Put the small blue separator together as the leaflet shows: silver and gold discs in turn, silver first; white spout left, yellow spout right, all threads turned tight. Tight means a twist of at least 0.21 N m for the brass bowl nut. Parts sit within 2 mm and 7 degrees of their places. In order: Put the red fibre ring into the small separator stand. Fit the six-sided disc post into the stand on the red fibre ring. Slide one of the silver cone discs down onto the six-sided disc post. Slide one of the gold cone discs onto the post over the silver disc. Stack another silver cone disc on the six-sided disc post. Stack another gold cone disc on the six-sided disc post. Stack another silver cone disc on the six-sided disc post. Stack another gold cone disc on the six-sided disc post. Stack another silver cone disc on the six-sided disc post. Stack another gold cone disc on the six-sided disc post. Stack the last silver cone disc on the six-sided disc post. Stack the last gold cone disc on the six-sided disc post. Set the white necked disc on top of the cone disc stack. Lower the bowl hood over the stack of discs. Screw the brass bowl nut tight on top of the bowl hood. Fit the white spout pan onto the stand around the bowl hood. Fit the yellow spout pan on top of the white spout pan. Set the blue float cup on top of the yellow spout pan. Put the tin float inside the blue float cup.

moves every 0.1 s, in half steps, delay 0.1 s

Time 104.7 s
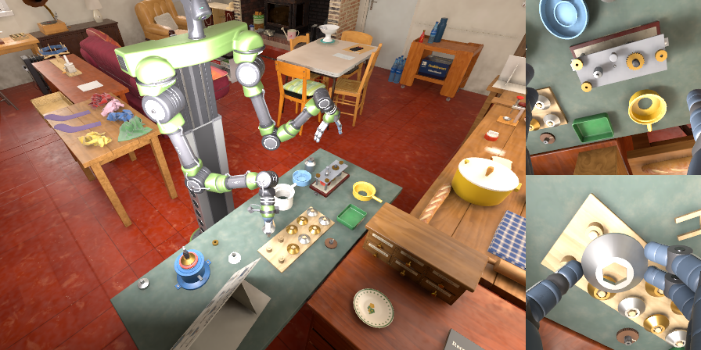C542 R495744436501600500502500600052t500465645i512534647m488534646e417712482 L579705556500600500591500541126t500575645i512426647m488426647e503710560

R391422455499522501500
R388426455500522500500
R385430452501522501500
R382434452500520503500
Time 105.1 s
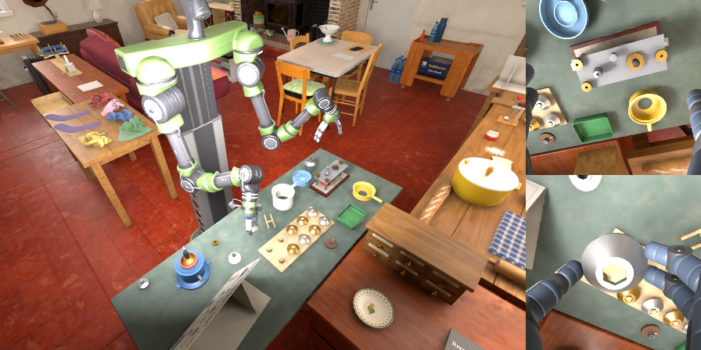C542 R477730429501600500514500599052t500465645i512534647m488534646e411713482 L579705556500600500591500541126t500575645i512426647m488426647e503710560

R382438452499520501500
R379442452499520501500
R378446451499520501500
R376452449500520503500
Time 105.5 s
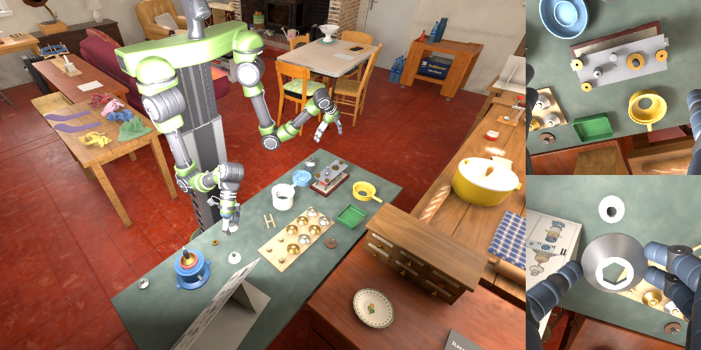C542 R457720421501600500526500597052t500465645i512534647m488534646e407713482 L579705556500600500591500541126t500575645i512426647m488426647e503710560

R374460446500520503500
R372470445500522503500
R371486446499522501500
R374506446499522501500
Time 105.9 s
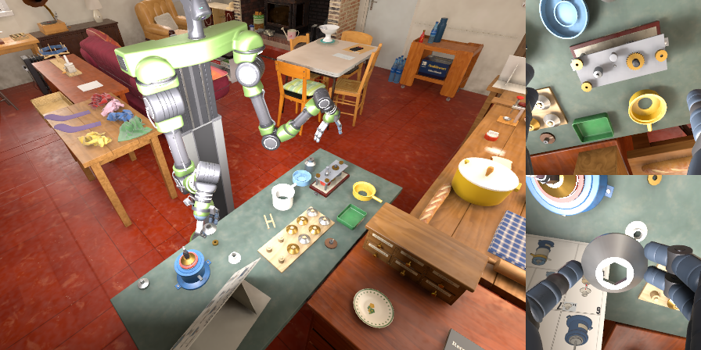C542 R437713412500600500537499593052t500465645i512534647m488534646e405713481 L579705556500600500591500541126t500575645i512426647m488426647e503710560

R386540453499520501500
R406574462499520501500
R439600477499516501500
R467610488
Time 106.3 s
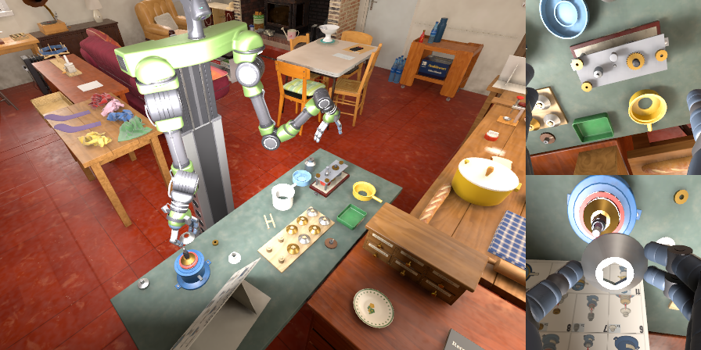C542 R418717404500600500548500588052t500465645i512534647m488534646e402714483 L579705556500600500591500541126t500575645i512426647m488426647e503710560

R487600496499506501500
R497580500
R499548501
hold
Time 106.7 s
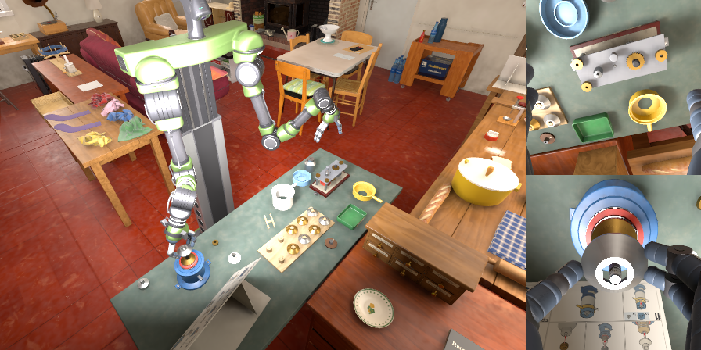C542 R414734402500600500552500585052t500465645i512534647m488534646e399714492 L579705556500600500591500541126t500575645i512426647m488426647e503710560

hold
hold
hold
R500502500
R500504500503498500500
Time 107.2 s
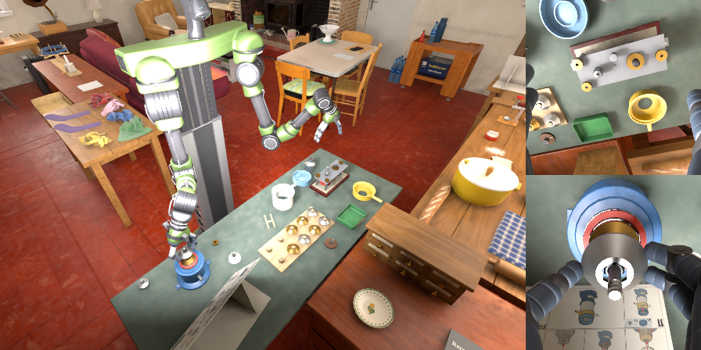C542 R414737402500600500553500585052t500465645i512534647m488534646e399714493 L579705556500600500591500541126t500575645i512426647m488426647e503710560

R500508500504498501500
R497508500
hold
hold
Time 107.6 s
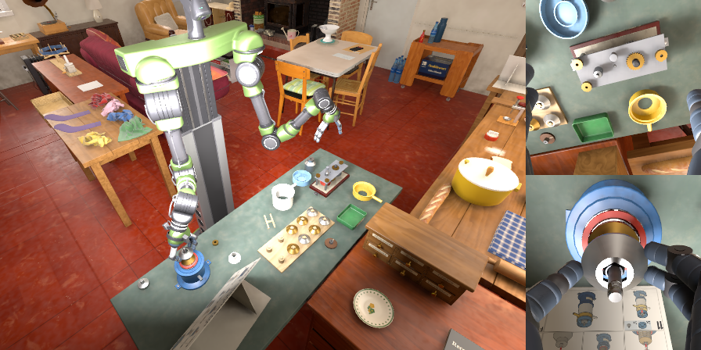C542 R414738402499600502552499586052t500465645i512534647m488534646e399714493 L579705556500600500591500541126t500575645i512426647m488426647e503710560

R499500501
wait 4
R499500501
R499502501
hold
R499502501500494500500
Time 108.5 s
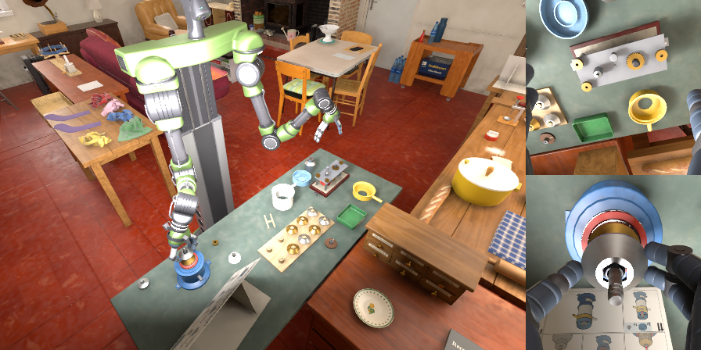C542 R414738402499600502552499586052t500465645i512534647m488534646e399714493 L579705556500600500591500541126t500575645i512426647m488426647e503710560

R499502501500492500500
R497502500500500500500
R499502501500512500500
R499502501500510500500
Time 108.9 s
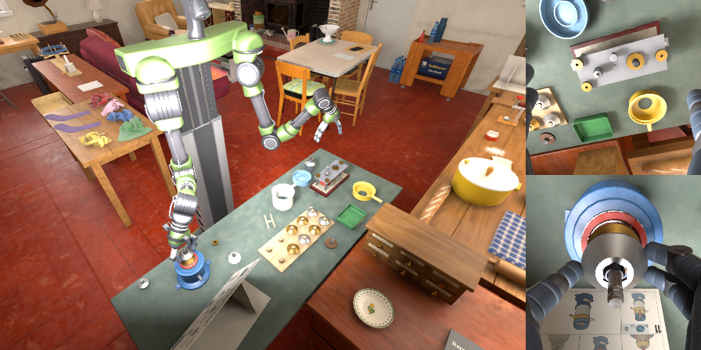C542 R414739402499600502549499587052t500465645i512534647m488533646e399714493 L579705556500600500591500541126t500575645i512426647m488426647e503710560

R500502500500502500500
R497502500500496500500
hold
hold
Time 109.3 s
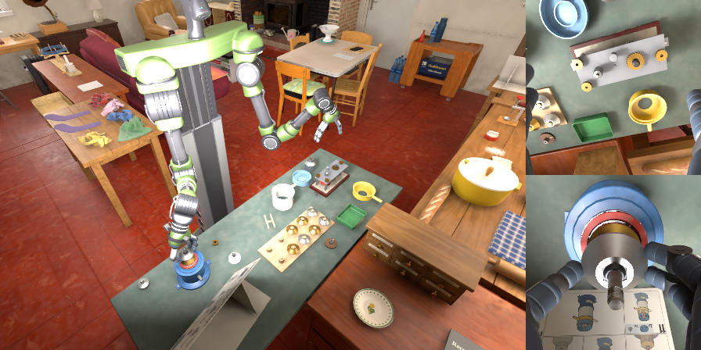C542 R414739402499600502552499585051t500465645i512534647m488534646e399714493 L579705556500600500591500541126t500575645i512426647m488426647e503710560

hold
R499518501
R499536501
R499544501
